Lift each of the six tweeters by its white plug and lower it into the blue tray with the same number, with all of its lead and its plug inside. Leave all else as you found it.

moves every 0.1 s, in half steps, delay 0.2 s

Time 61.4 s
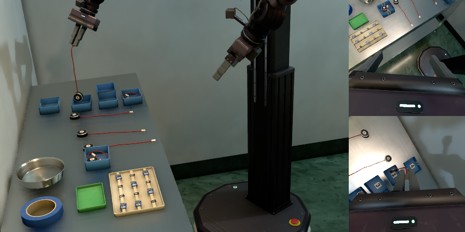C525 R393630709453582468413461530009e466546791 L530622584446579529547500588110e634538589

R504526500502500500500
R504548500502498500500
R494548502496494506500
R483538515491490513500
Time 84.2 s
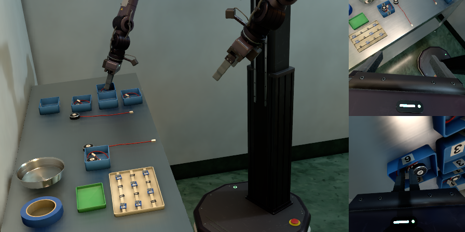C525 R413693749463592489490484402014e465563785 L530622584446579529547500588110e633538589

hold
hold
hold
hold
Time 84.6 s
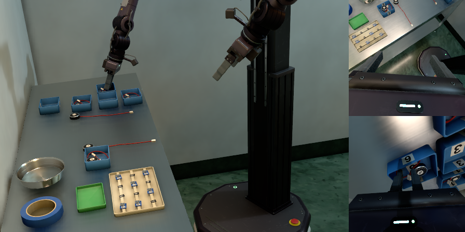C525 R413693749463592489490484402018e465563785 L530622584446579529547500588110e633538589

R502482500
R502466498502496500500
R504452494508480505500
R511446487515458509500
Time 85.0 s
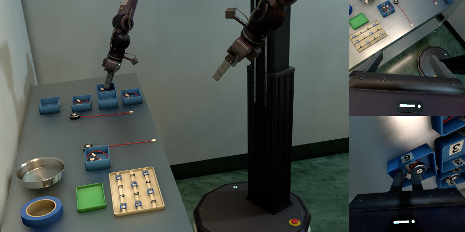C525 R413691749463592489491484402018e466562786 L530622584446579529547500588110e633538589

R520448473523432518500
R529454460526410524500
R537468453530402526500
R540482447532402530500
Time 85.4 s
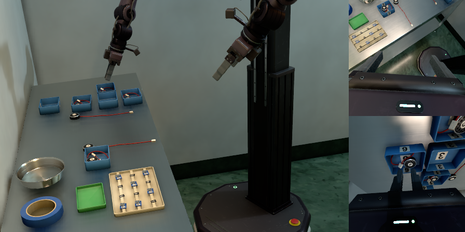C525 R416680744459590486531499405018e467554790 L530622584446579529547500588110e633538589

R542492443532402532500
R544496441534404534500
R542498441533410536500
R544498445536416535500
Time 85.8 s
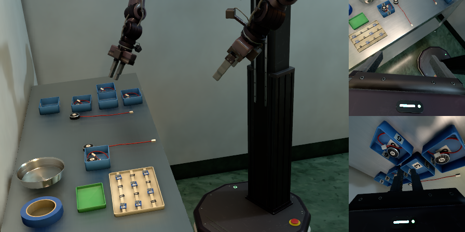C525 R425676732454585474584531455018e468552791 L530622584446579529547499588110e633538589

R544498445538422535500e489522483
R544498445538428535500e486526477
R542498447540434533500
R544500449544442529500
